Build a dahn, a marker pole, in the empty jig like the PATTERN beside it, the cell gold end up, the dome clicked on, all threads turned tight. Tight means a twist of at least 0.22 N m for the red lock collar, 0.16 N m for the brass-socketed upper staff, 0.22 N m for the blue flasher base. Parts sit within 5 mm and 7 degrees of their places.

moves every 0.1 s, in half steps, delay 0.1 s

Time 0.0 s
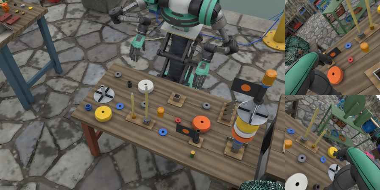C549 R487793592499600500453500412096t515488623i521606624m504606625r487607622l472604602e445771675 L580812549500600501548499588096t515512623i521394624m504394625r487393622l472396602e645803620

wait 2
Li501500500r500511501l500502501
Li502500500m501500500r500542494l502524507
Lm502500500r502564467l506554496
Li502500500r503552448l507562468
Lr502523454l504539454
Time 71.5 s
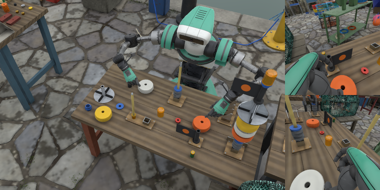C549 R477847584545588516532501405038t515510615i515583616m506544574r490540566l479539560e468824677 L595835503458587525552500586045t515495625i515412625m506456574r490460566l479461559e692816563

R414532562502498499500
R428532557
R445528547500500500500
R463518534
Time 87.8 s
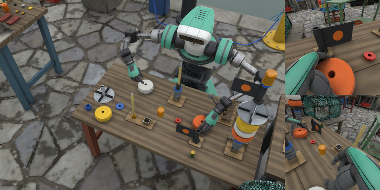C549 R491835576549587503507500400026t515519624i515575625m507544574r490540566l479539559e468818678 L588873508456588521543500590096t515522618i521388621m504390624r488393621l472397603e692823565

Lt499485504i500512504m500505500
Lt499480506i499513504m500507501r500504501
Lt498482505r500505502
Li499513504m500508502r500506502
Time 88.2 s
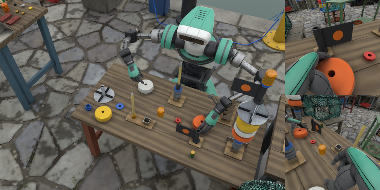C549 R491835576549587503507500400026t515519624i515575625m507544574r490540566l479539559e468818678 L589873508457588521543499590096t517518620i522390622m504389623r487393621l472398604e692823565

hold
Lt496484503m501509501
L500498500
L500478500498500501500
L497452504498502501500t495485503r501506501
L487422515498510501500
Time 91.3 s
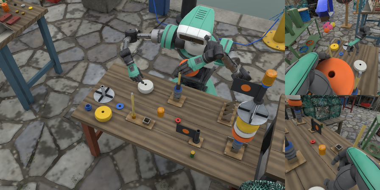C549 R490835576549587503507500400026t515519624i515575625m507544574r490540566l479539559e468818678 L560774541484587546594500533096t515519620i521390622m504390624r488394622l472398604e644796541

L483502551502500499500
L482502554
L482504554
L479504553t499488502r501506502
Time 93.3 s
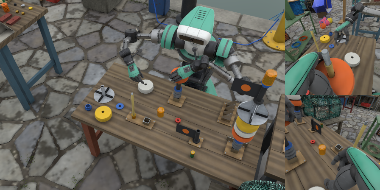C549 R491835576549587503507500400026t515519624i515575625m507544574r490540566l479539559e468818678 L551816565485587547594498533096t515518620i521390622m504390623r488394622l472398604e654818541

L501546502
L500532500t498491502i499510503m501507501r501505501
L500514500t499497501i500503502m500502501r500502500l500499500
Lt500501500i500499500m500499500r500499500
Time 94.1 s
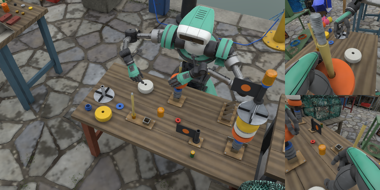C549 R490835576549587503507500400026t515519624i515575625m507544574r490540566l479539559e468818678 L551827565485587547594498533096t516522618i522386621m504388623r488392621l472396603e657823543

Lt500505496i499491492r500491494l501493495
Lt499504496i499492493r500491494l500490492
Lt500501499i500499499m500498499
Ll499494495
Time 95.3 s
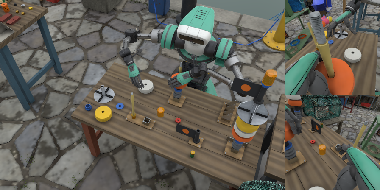C549 R490835576549587503508500400096t515465609i521629608m504628610r487620610l469616593e468818678 L551827565485587547594498533096t515525616i521382617m504381618r488380614l472384594e657823543

R501502502t501503503i500495504m500497503r500502501l502500500 L501498497t500502498i500497498m500497498r500498498l500497498
R499510507500494500500t500504504i500494505m500495504l502499502 L508488480t500504497i500495496m500495496r500496497l499496496
R498520514500486500500t500505504m500495504r500497503l501497503 L515478462498502501500t499500500i500501500m500501500r500501500l500501500
R498534523500476500500t500504502m500499501l501499501 L515478444493508499500t500498501r500502502
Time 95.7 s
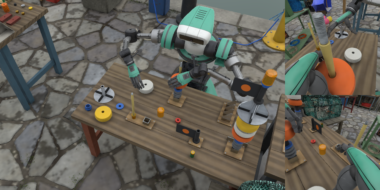C549 R490836577549587505511500401096t515467611i521625611m504626612r487625609l470621588e468818679 L552825562485587547594498533096t515528614i521379614m504378615r487378612l472382592e658822543

R497546530500468500500t500501500m500499501 L510486433488514497500i500503502m500503502
R495554536500462500500t500502501i500497501 L502504430479526494500i500501501m500501501
R496558538500458500500t500508504i500494503m500497501e500512496 L493518432472536493500
R497554535500462500500t500499500i500499500m500499500e500516491 L492526433467540496500
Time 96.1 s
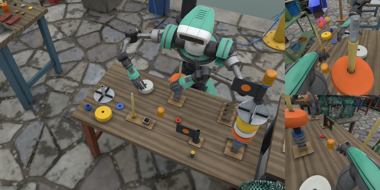C549 R490847584546587517535500406096t515470612i521623613m504625613r487625610l471620589e468820679 L554825548494592538598499519096t515524616i521382616m504381617r488381614l473387596e653821542

R496544529500468500500t500504502i500498501m500498500 L492528433466540499500t500501500
R497532521500476500500t500508504i500496502m500497501 L493524436468538502500
R501522515501484502500t500511506i500494503 L495524444470534503500
R500510509t500509505 L495520453475528503500
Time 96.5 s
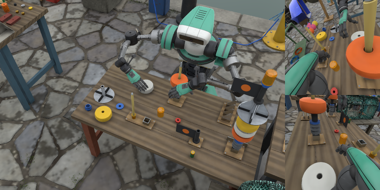C549 R489855590542587525553499415096t515475615i521620614m504622613r487625610l471620589e469823678 L553830534501598518600500494096t515525616i521382616m504381618r488381614l473387596e648821541

Rt500490495i500507497m500503500 L496516460479524503500
R500498500500500500500m500504499 L499512471485518505500
L500508482490512503500
L500504491494506501500
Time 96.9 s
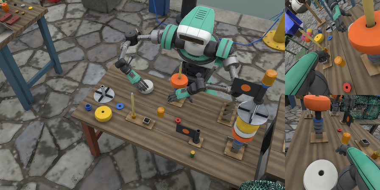C549 R489857591540587527556500417096t515472614i521623613m504624614r487625610l471620589e469824677 L552835524500600502597500475096t515525616i521382616m504381618r488381614l473387596e645822540

hold
L500498500
hold
R501502502
R507516505
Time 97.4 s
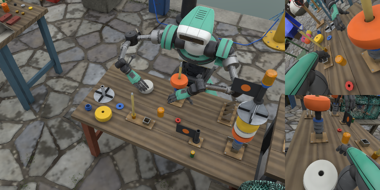C549 R489857591540587527556500417096t515470612i521624612m504624613r487625610l471620589e469824677 L552835524500600500596500473096t515525616i521382616m504381618r488381614l473387596e645821540

R513532509
R518542514
R520546514t500503502i500496503m500498502r500497502l500499501
R520544514t500505503i500494504m500495504r500495504l501497503
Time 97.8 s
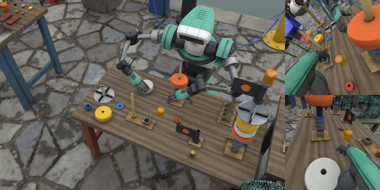C549 R492864593540587527556500417096t515470612i521624612m504624613r487625610l471620589e469822681 L552835524500600500596500473096t515525616i521382616m504381618r488381614l473387596e645821540

R520538513i500494504r500495504
R514530511i500494504m500495504r500495504l501498503
R511524508m500495504r500495504l500497503
R507514505i500496503m500495503r500494504l500496504
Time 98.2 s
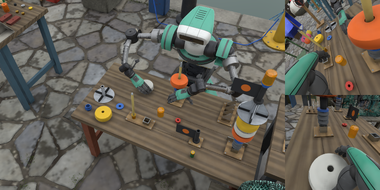C549 R495871595540587527556500417096t515474615i521617617m504619617r487620614l472618592e470821682 L552835524500600500596500473096t515525616i521382616m504381618r488381614l473387596e645821540

Rt500502501i500495503m500494503r500494504l500495505
Rt500503502i500495503m500494503r500493503l500495504
Rt500504503i500499500m500495503r500494503l500495504
Rt500504503i500501499m500496503r500494503l500496503
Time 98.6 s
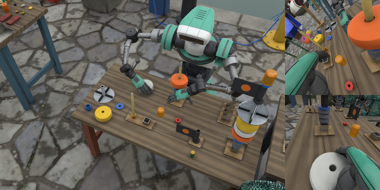C549 R496873596540587527556500417096t515477617i521612621m504612622r487611619l472611598e470821683 L552835524500600500596500473096t515525616i521382616m504381618r488381614l473387596e645821540

Rt500501501m500496503l500495503
Rt500503501i500498501m500499500r500498501l500496503
Rt500510503i500494503m500497500
Rt500518505i500490504m500495500
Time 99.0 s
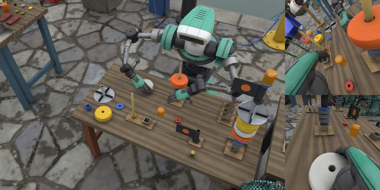C549 R496873596540587527556500417096t515480619i521612621m504611623r488606622l472605602e470821683 L552835524500600500596500473096t515525616i521382616m504381618r488381614l473387596e645821540

Rt500518505i500489504m500493501
Rt498517504i499485505m500489502r500496501l500499501
Rt497517503m500488502l500498501
hold
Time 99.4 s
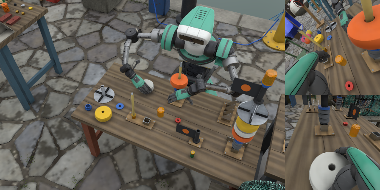C549 R496873596540587527556500417096t517483621i521612621m504611623r487606622l472603603e470821683 L552835524500600500596500473096t515525616i521382616m504381618r488381614l473387596e645821540

Rm501488502
R500496500
R502476499t496516503r501496501
R505448496
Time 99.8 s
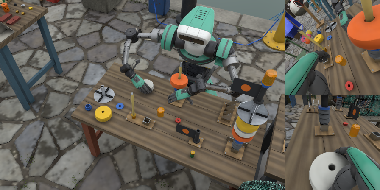C549 R496871596541587527556500417096t516484621i521612621m504611623r487606622l472600605e470820683 L552835524500600500596500473096t515525616i521382616m504381618r488381614l473387596e645821540

R514422487500506500500
R524406477500512500500
R530396470500516500500
R534394465500516500500t496516503
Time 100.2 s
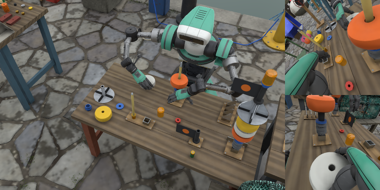C549 R499855592542588525551500414096t515483621i521612621m504611623r487606622l472600605e469818683 L552835524500600500596500473096t515525616i521382616m504381618r488381614l473387596e645821540

R536394465500516500500e492518461
R536394465500516500500 Le504494500
R536392465499518498500
R536392465499518498500
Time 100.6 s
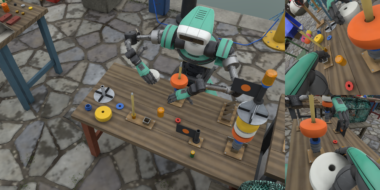C549 R508829583544588518538500408096t514483620i521611621m504611623r487606622l472600604e467822671 L552835524500600500596500473096t515525616i521382616m504381618r488381614l473387596e645820540

R536394465500518500500t498515503r501495501
R537394462500518500500
R538394464499516498500
R537392466499516498500
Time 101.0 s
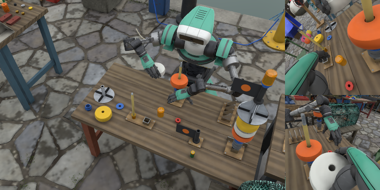C549 R515809576546588513527500404096t514483620i521611621m504611623r487606622l472601604e466822657 L552835524500600500596500473096t515525616i521382616m504381618r488381614l473387596e645821540

R537392466500518500500
R536394465500518500500
R535402467500516500500
R532412471500514500500t499514502
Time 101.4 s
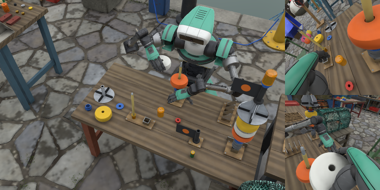C549 R523787568548588507515500401096t514483620i521611621m504611623r487606622l472601604e469812637 L552835524500600500596500473096t515525616i521382616m504381618r488381614l473387596e645821540

R525430479499512498500
R515452486497508499500
R507476492
hold
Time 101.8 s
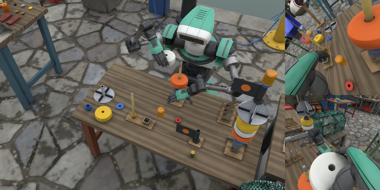C549 R527773563548588503507500400096t516483620i521612621m504611623r487606622l472601604e474800627 L552835524500600500596500473096t515525616i521382616m504381618r488381614l473387596e645821540

R501498502500500500500t497513503i498485505r501495501
hold
R504498503
R521502503e500496500
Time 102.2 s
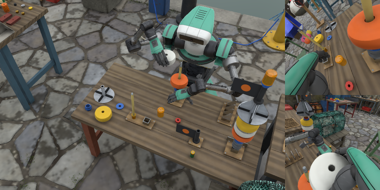C549 R527773563548588503507500400096t515482620i521610622m504610624r487605622l472601604e474800627 L552835524500600500596500473096t515525616i521382616m504381618r488381614l473387596e645821540

R539504503e503496496
R551502504501500497500
R556502506
R555506507
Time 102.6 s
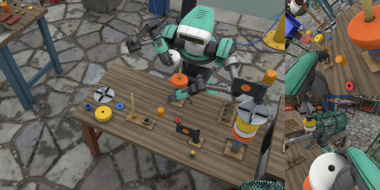C549 R536774564549587504507500400096t515482620i521610622m504610624r487605622l472601604e475799626 L552835524500600500596500473096t515525616i521382616m504381618r488381614l473387596e645820540

R555504507499500498500
R555502507
R552504506501500497500
R538510504
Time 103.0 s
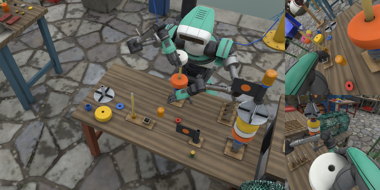C549 R549775565550586504507500400096t515482620i521610622m504610624r487605622l472601604e478798621 L552835524500600500596500473096t515525616i521382616m504381618r488381614l473387596e645820540

R521516501
R507520501
R501522502
R501530502i498487504m502490502r501495501
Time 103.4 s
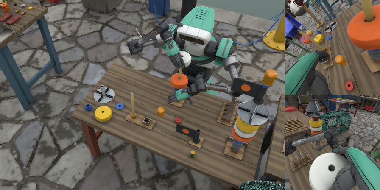C549 R552779565550586504507500400096t515482620i521610622m504610624r487605622l472601604e478800621 L552835524500600500596500473096t515525616i521382616m504381618r488381614l473387596e645821540

R501542502
R498562501e481536525
R498580501
R498592501
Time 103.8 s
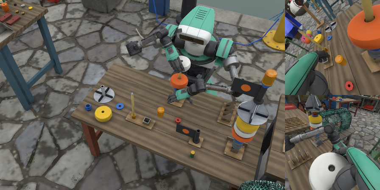C549 R552791565551586504507500400096t515482620i521611622m504610624r487605622l472601604e475806624 L552835524500600500596500473096t515525616i521382616m504381618r488381614l473387596e645821540

R501592502
R501578502
R501562502
R501544502
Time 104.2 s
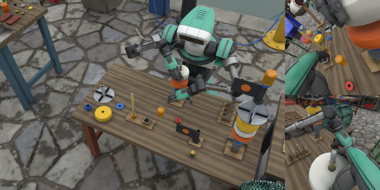C549 R552811565551586504507500400096t515482620i521611622m504610624r487605622l472601604e472818632 L552835524500600500596500473096t515525616i521382616m504381618r488381614l473387596e645821540

R499530503t498511502i499490503m501492501r501496501
R498514501t499504501i499497501m500497500r500499500l500501500
Rt500499500i500501500m500501500r500501500
Rt499498499i500501500m500501500r500501500
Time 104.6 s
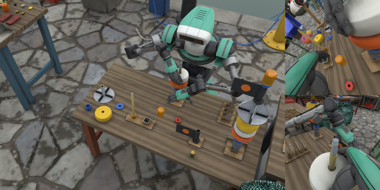C549 R552815565551586504507500400096t516481620i521613621m504611623r487606622l472602604e471821634 L552835524500600500596500473096t515525616i521382616m504381618r488381614l473387596e645821540

Rt499498498i500500499m500501499r500502500l500502499
Rt499498498i499500499m500502498r500502499l500502499
Rt500496497i499504496m500506495r500507496l500506496
Rt497495497i499507495m500507495r500511493l501508494
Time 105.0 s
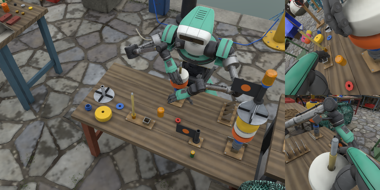C549 R552815565550586504507501400096t515479618i521614620m504613622r487608621l472604603e471821634 L552835524500600500596500473096t515525616i521382616m504381618r488381614l473387596e645821540

Rt497497498i500504497l500512491
R498496501t501498499i500502499r500507495l499510492
R479486499t502495497i500504497m500505496r500507495l498511491
R456478497t502497497i500503498m500503497r500504497l499505495
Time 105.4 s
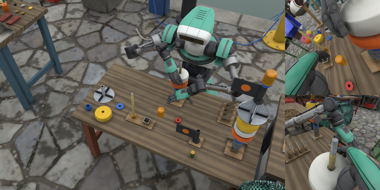C549 R551814565550586504507501400096t514475616i521619616m504620618r487619614l472615594e471820634 L552835524500600500596500473096t515525616i521382616m504381618r488381614l473387596e645821540

R432480493500504500500t501496497i500504497m500504497r500505496l499505496
R417488489500510500500m500502498e484492545
R401506484500520500500
R392522479498526501500t500499499
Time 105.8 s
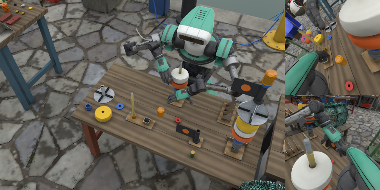C549 R536811563551586501502500400096t515470613i521623613m504624614r487625610l471620590e469819641 L552835524500600500596500473096t515525616i521382616m504381618r488381614l473387596e645821540

R387532479501528502500
R388532481501528502500
R388530481501528502500
R389530483499526503500
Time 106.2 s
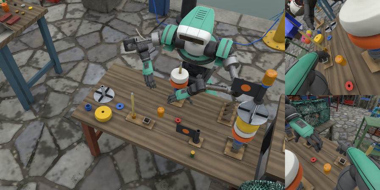C549 R508818558549586490479501402096t515469612i521624613m504624613r487625609l471619590e466820656 L552835524500600500596500473096t515525616i521382616m504381618r488381614l473387596e645821540

R389530483499526503500
R387530484500526500500e499494530
R387532484500526500500
R390532485501526502500
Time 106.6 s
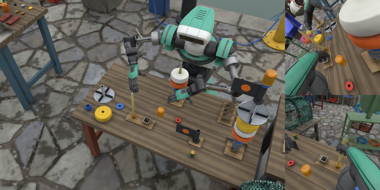C549 R487824554547587482463501407096t515469612i521624613m504624613r487625609l471619590e466820661 L552835524500600500596500473096t515525616i521382616m504381618r488381614l473387596e645821540

R392534484501524502500
R391536482499524503500
R391538482499526503500
R393540481501526502500
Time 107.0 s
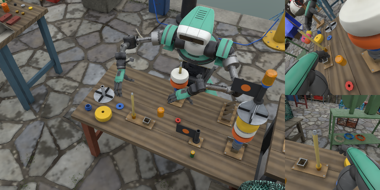C549 R459833550541587473444500417096t515469612i521624613m504624613r487625609l471619590e466822662 L552835524500600500596500473096t515525616i521382616m504381618r488381614l473387596e645821540

R396544479501526502500
R397546477500526500500
R399550476500526500500e504508462
R405554473499526503500
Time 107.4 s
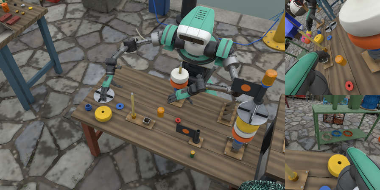C549 R439842546537587467431501427096t515469612i521624613m504624613r487625609l471619590e467824657 L552835524500600500596500473096t515525616i521382616m504381618r488381614l473387596e645821540

R413556471499524503500
R423556471501522502500
R441544475501518502500
R462530481499514503500
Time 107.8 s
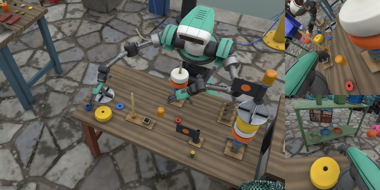C549 R420854540530587462420501440096t515469612i521624613m504624613r487625609l471619590e469826646 L552835524500600500596500473096t515525616i521382616m504381618r488381614l473387596e645821540

R481514489499508503500
hold
hold
hold
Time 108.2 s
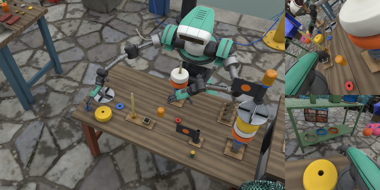C549 R416857538528588460418500443096t515469612i521624613m504624613r487625609l471619590e470826641 L552835524500600500596500473096t515525616i521382616m504381618r488381614l473387596e645821540

hold
hold
R505516493
R511532486
R515544481
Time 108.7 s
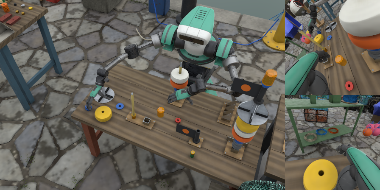C549 R417859537527588460418500443096t515469612i521624613m504624613r487625609l471619590e471828640 L552835524500600500596500473096t515525616i521382616m504381618r488381614l473387596e645821540

R514544480t500502501i500497502m500498502r500498502l501497503
R514542480t500504503i500494504m500495504r500496504l501495505
R512536483500502500500r500495504l501495505
R511530486i500495504m500495504r500495504l500495504
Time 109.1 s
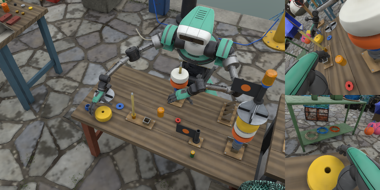C549 R420868533527588460417500444096t515472614i521620615m504621616r487623612l472616593e473831637 L552835524500600500596500473096t515525616i521382616m504381618r488381614l473387596e645821540

R508524489t500502501i500496503m500495504r500494504l500495504
R505512496t500502501i500496503m500495503r500495504l500495504
Rt500503502i500495503m500494503r500494504l500495504
Rt500504502i500495503m500494503r500494503l500496503
